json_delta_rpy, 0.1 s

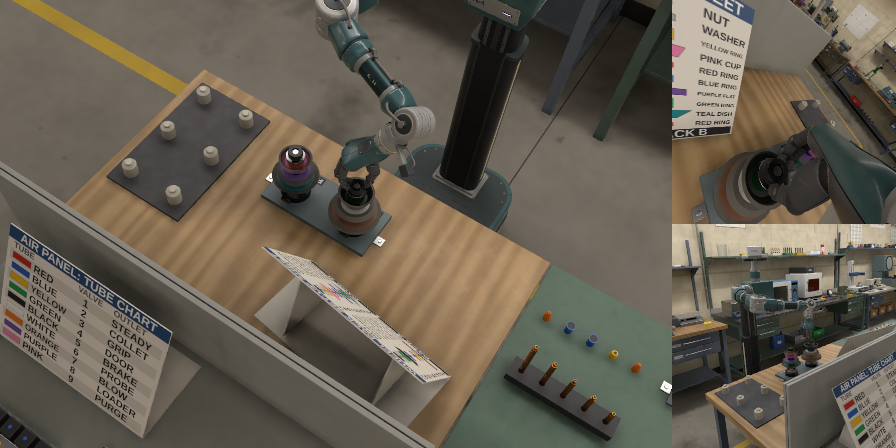R 610 -31 1029, 2 -1 -100, 59 -81 2, 23, tips 15 24 124, 21 66 125, 6 60 123, -10 43 56, -22 42 50. Base. Camera 1509 446 2506, -45 -26 -85, -55 83 4

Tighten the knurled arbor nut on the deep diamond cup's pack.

{"arm": {"position": {"x": 0.3, "y": 0.1, "z": -0.2}, "grip": 0.25, "index": {"index_x": -0.3, "index_y": 1.2, "index_z": 0.0}, "middle": {"middle_x": 0.8, "middle_y": 1.1, "middle_z": 0.0}}}
